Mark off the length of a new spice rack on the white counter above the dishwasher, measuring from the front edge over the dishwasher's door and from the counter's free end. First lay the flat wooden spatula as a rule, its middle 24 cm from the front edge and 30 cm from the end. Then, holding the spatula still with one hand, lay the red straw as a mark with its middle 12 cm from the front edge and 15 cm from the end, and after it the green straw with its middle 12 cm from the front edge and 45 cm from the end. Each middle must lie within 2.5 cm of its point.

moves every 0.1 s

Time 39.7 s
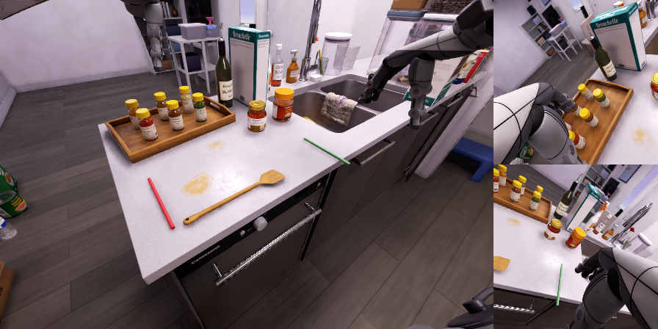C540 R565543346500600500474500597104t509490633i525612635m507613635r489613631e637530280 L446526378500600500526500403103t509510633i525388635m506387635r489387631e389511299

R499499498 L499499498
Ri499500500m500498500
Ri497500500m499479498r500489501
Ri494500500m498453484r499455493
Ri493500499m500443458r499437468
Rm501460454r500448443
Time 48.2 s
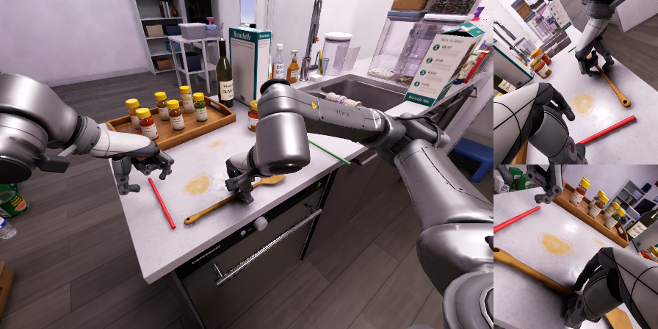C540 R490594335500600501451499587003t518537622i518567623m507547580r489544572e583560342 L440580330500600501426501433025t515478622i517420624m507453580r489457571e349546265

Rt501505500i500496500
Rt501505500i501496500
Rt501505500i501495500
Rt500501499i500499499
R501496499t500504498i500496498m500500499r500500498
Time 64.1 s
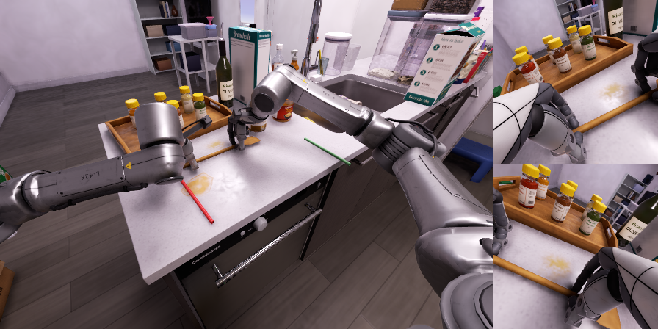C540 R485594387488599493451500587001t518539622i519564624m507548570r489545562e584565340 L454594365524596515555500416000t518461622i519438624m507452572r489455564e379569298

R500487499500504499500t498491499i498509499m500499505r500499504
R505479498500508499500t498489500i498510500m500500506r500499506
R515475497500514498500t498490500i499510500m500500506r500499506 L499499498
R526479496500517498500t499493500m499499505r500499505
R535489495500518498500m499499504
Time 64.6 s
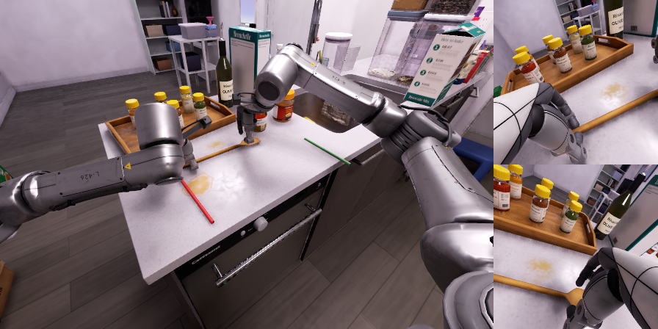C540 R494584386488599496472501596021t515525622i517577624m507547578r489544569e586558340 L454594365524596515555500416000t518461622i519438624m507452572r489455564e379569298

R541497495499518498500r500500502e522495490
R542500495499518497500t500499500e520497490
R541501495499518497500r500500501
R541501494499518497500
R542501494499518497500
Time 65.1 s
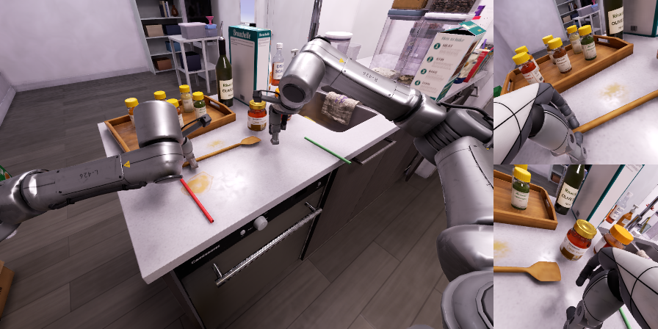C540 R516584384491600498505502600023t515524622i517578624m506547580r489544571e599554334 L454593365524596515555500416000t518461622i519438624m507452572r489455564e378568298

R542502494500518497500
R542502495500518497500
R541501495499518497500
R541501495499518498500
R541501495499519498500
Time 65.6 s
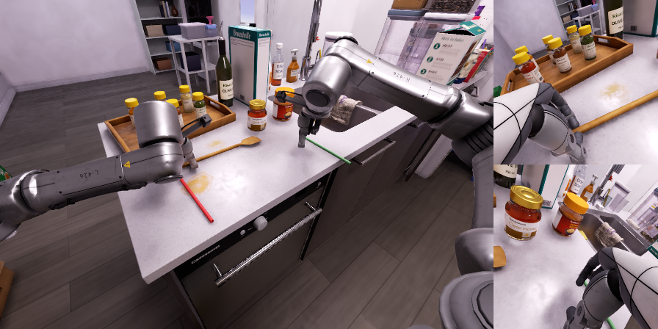C540 R539585382494600500539502592023t515524622i517578624m506547580r489544571e610549325 L454593365524596515555500416000t518461622i519438624m507452572r489455564e378569298

R538501495499519497500
R534501495499518497500e508490492
R528501496499518497500e506487494
R523500497499518497500e501484498
R517500497499518497500e497487502
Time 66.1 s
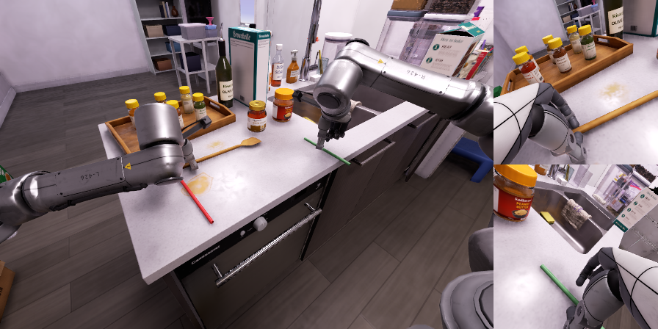C540 R555587380498600500568502574023t515524622i517578624m506547580r489544571e615544320 L454594365524596515555500416000t518461622i519438624m507452572r489455564e378569298

R511499498500518497500e493490506
R506499498500514498500e492493507
hold
hold
hold
hold
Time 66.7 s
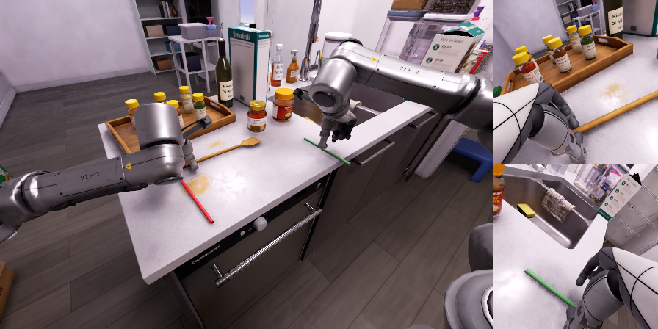C540 R558587380500600500578500562023t515524622i517578624m506547580r489544571e613540322 L454594365524596515555500416000t518461622i519439624m507452572r489455564e378569298

hold
R498498499
hold
hold
hold
R500505500t500503500i500496500e497498502
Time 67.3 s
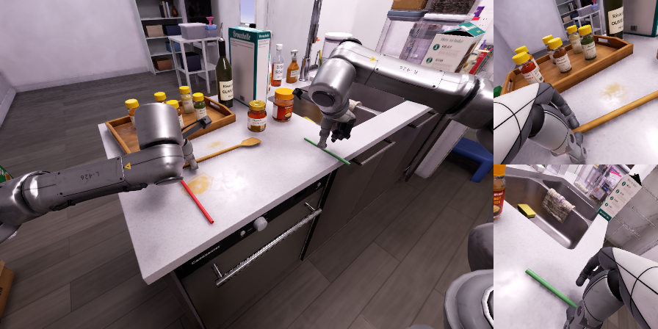C540 R557587380500600500578500562023t515524622i517578624m506547580r489544571e613540322 L454594365524596515555500416000t518461622i519439624m507452572r489455564e378569298

R500511501500501500500t501505500i501494500e497496502
R500513501
R500512500t501504500i501494500
R500509499t501504500i500494500
R500505498t501504500i500494500
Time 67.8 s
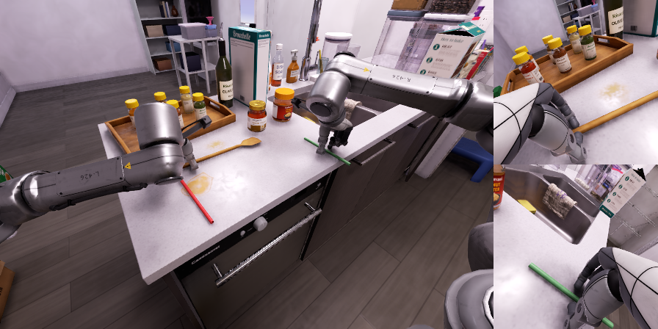C540 R558594381500600500579500561011t516531622i518569624m506547580r489544571e613540322 L454594365524596515555500416000t518461622i519439624m507452572r489455564e378569298

R499502498t500504500i500494499
Rt501504500i501494499
Rt501504500i501495500m500500501
Rt501504500i501495500
Rt501504500i500496500
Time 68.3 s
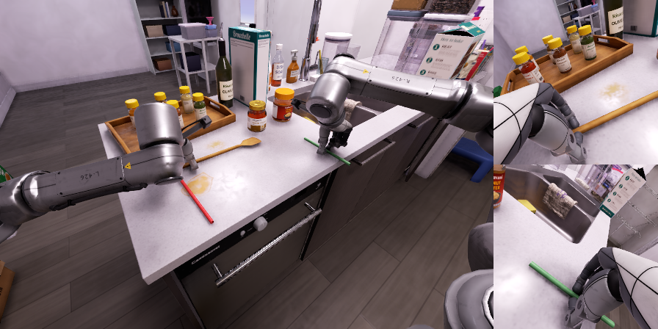C540 R558594381500600500579500561001t517537622i519561624m506547580r489544571e613541322 L454594365524596515555500416000t518461622i519439624m507452572r489455564e378569298

Rt501504500i500495500
Rt501504500i500495500
Rt500501500i499500500 Lt501495498i500503499r500499500
Rt500502499i500498498m500501499r500500499
R500499499t500504498i501496497m500500497r500500497
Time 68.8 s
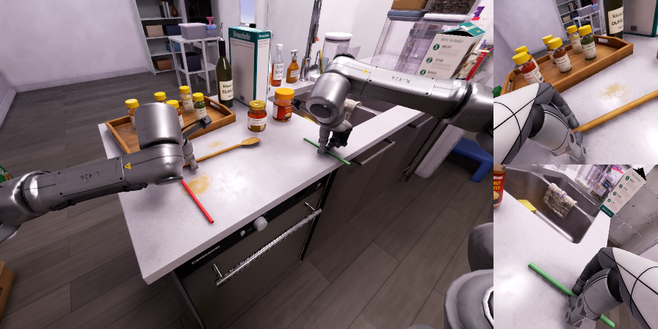C540 R558594381500600500579500561000t518540622i519559623m507547579r489544571e613541322 L454594365524596515555500416000t518461622i519438624m507452572r489455564e378569298

R500495499t500504499m500500496
R499490499t500504499r500500497
R499486499t500504499m500500497r500500497e497490501
R499484499t500504499m500500497r500500497e496486501
R499489498t500504499m500500497r500500497e497491501
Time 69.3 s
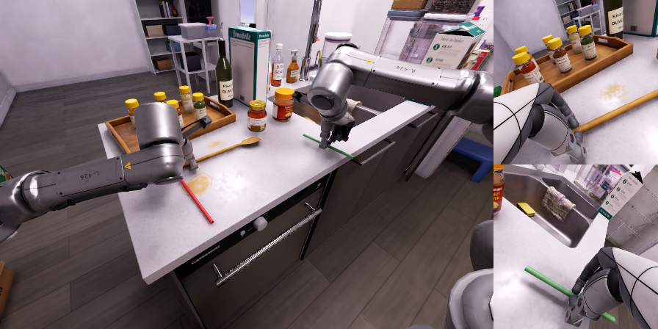C540 R558589381500600500579500561000t518540622i520558623m507547574r489544565e613537322 L454594365524596515555500416000t518460622i519438624m507452572r489455564e378569298

R500495498t500504499m500500497r500501497
hold
Rm500501497r500501498
R497499499
R489499498e490496508
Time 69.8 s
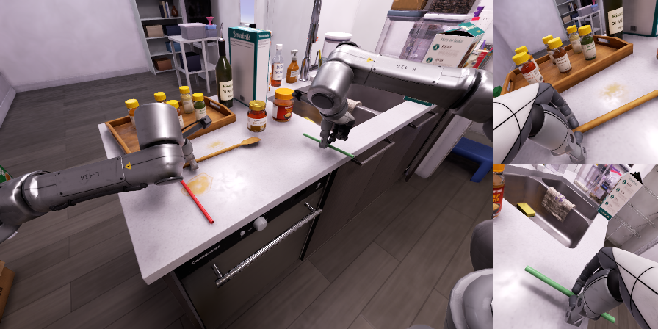C540 R557588381500600500579500561000t518540622i520559623m507548570r489545562e613536322 L454594365524596515555500416000t518460622i519438624m507452572r489455564e378569298

R479498496e483492513
R465497493e474488519
R456498492e465483523
R453498492e460479523
R455497492e459477520
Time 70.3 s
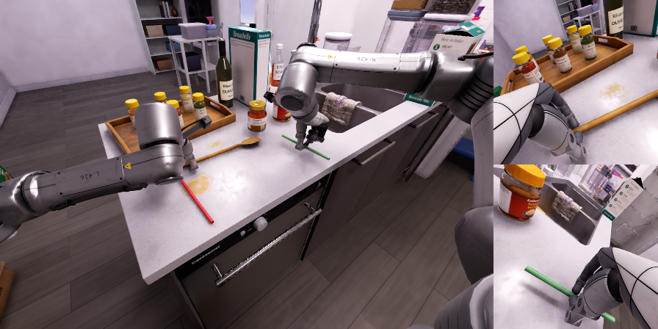C540 R537588378500600500579500561000t518540622i520559623m507548570r489545562e599528331 L454594365524596515555500416000t518460622i519438624m507452572r489455564e378569298

R460499492e461478516
R466502493500500500500e464483513
R475507495e471490510
R485511497e482498507
R493512498
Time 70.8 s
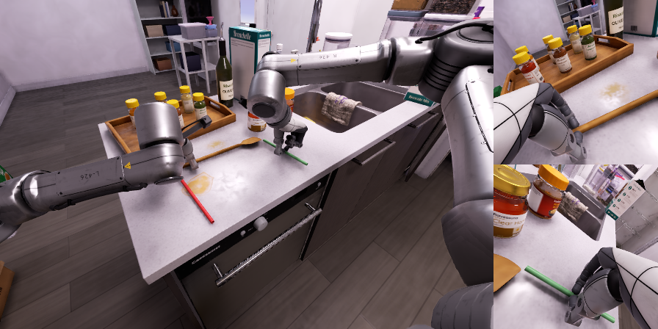C540 R523592375501600500579500561000t518540622i520559623m507548570r489545562e583519337 L454594365524596515555500416000t518460622i519438624m507452572r489455564e379569298

R498509498
R500505499
R500501499 Lt500497499i501505498
hold
hold
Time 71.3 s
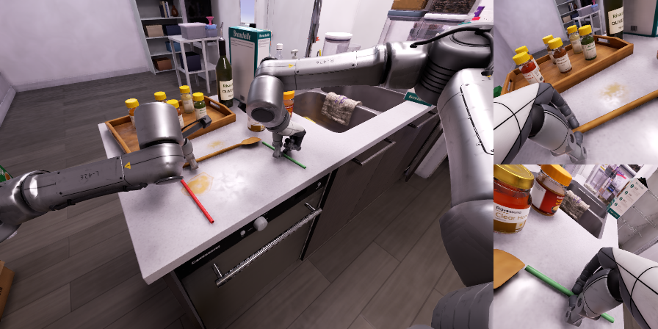C540 R523594375500600500579500561000t518540622i520559623m507548570r489545562e582521338 L454593365524596515555500416000t518461622i519438624m507452572r489455564e379569298

hold
hold
R501499499
hold
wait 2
Rt500502499i500498500
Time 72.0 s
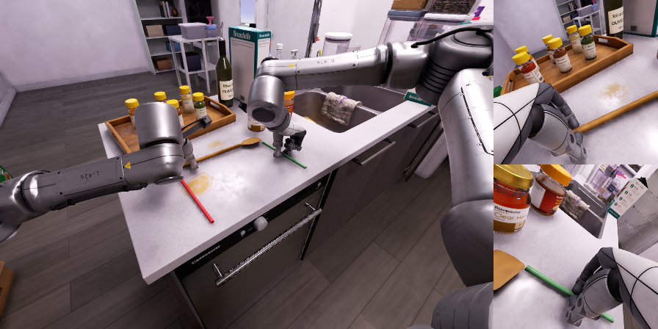C540 R523594375500600500579500561000t518540622i520559623m507548570r489545562e583521337 L454593365524596515555500416000t518461622i519439624m507452572r489455564e379569298

R499499499t500501500i500499500
Rt500499500i500501500
hold
Rt500499500i500501499
R500497499t500498500i500501500
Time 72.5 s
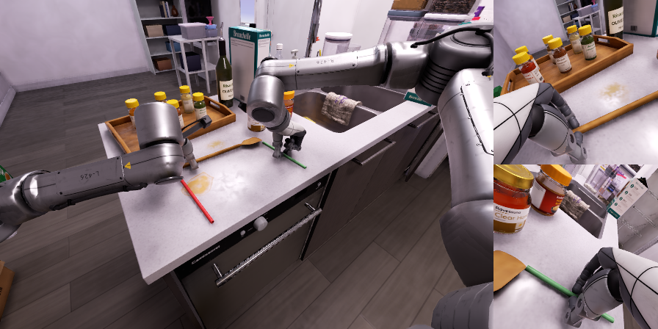C540 R523594375500600500579500561000t518539622i519560623m507548570r489545562e583521338 L454593365524596515555500416000t518461622i519439624m507452572r489455564e379569298

R500489499t499494500i499506500m500500501
R501479499t499492500i499509500m500501503r500499504
R507467498t498490500i498512500m500500506r500499506
R514459497t498489500i498512500m500500506r500499506e512477486
R521461496t499493500m500499506r500500505e516473481
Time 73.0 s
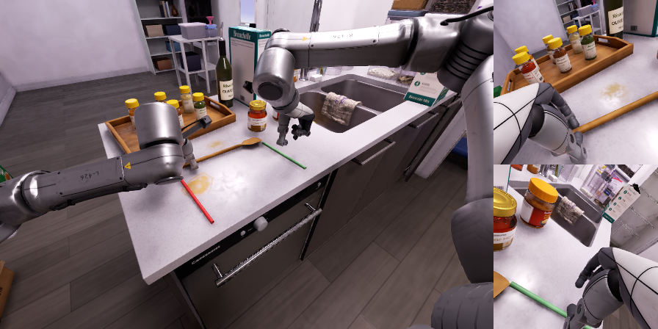C540 R527579375500600500579500561020t516526622i517575623m507548576r489544568e586514333 L454594365524596515555500416000t518461622i519439624m507452572r489455564e379569298

R524466496m500499504r500500503e518479481
R522472497m500499503r500500502
R519478497
R513485498
R508490498
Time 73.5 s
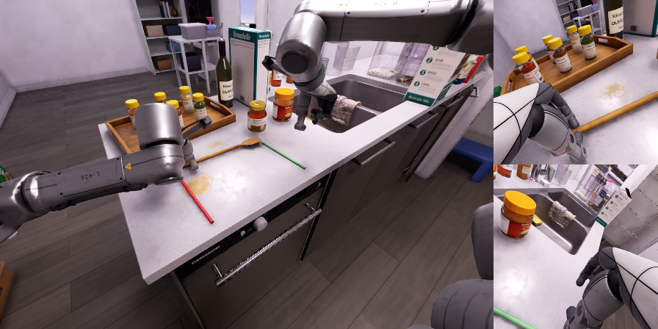C540 R537567374500600500579500561022t515524622i517578623m507547580r489544571e596507325 L454594365524596515555500416000t518461622i519439624m507452572r489455564e378569298

R503494498
hold
hold
hold
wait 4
Lt500498500i500502499
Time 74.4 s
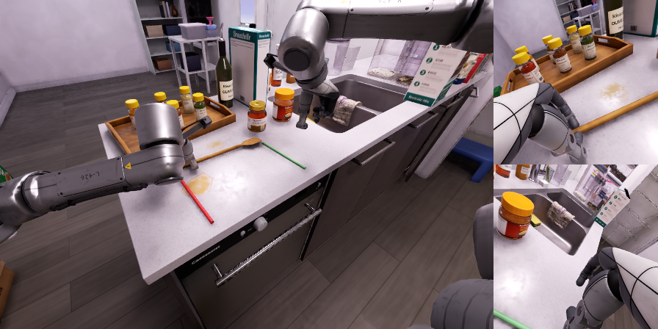C540 R538567374500600500579500561022t515524622i517578623m507547580r489544571e596507324 L454594365524596515555500416000t518461622i519439624m507452572r489455564e378569298

L499499498t500501500i500501500
Li500499500
hold
L499499499t500501500i500498500
L499498499
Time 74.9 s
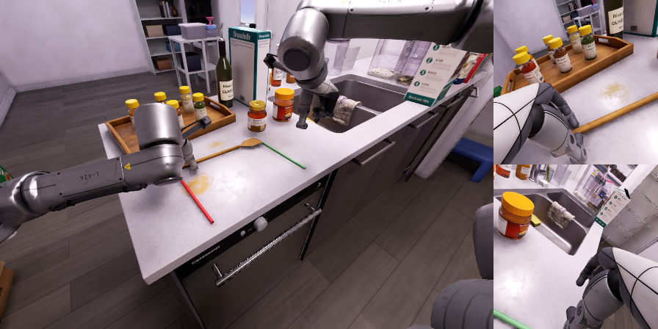C540 R538567374500600500579500561022t515524622i517578623m507547580r489544571e596507324 L454594365524596515555500416002t517463622i519437625m507452572r489455564e378569298

L499490499t499505500i499495500
L500480497t499508500i499492499m500501504r500501504
L500468493t498510500i498490499m500501506r500501505e499478504
L501460488t499510500i499490499m499500506r500501505e494459502
L501460483t499506500m499500504r500501504e491455498
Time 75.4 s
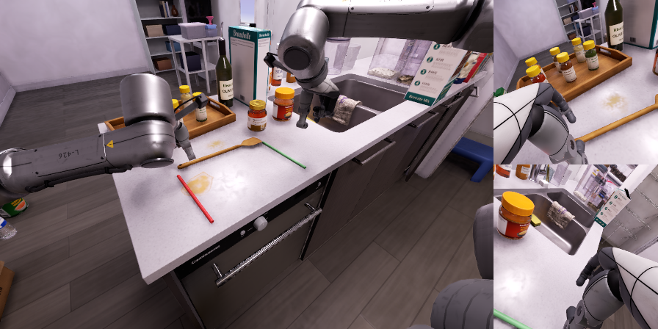C540 R538566374500600500579500561022t515524622i517578623m507547580r489544571e596506324 L454579362524596516555500416020t516475622i517424623m507453578r489456569e377558299

Re497499502 L501465479500500500500e492456495
R499498499 L500471481e492458493
L500476484m500500501e494464493
L500485488e497478495
L500489492e500489498
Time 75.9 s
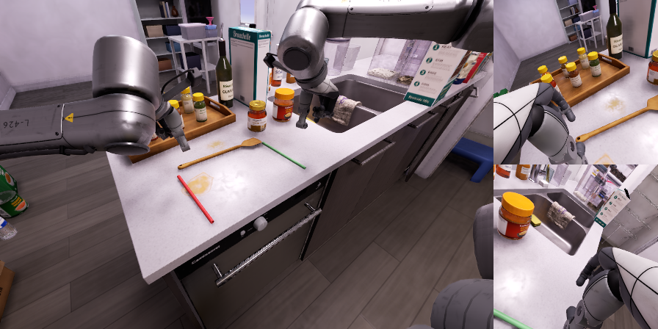C540 R538566374500600500579500561022t515524622i517578623m507547580r489544571e596506324 L454567354524596516555500416022t515476622i517422623m506453580r489457571e374539296

hold
hold
L499499499
hold
hold
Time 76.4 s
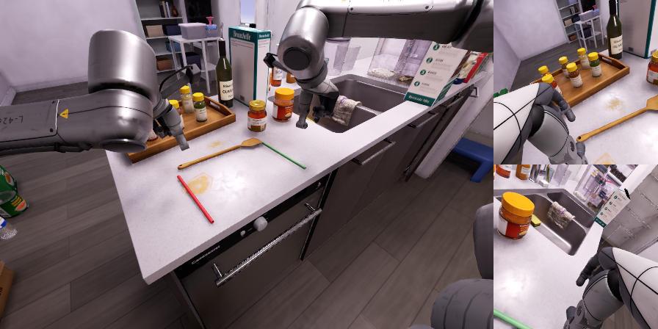C540 R538566374500600500579500561022t515524622i517578623m507547580r489544571e596506324 L454566353524596515555500416022t515476622i517422623m506453580r489457571e374538296

hold
hold
hold
hold
hold
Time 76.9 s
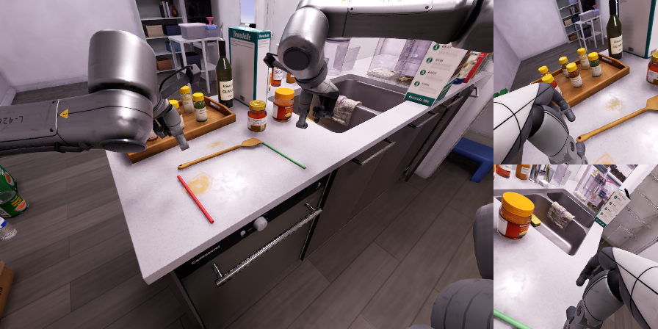C540 R538566374500600500579500561022t515524622i517578623m507547580r489544571e596506324 L454566353524596515555500416022t515476622i517422623m506453580r489457571e374538296

done
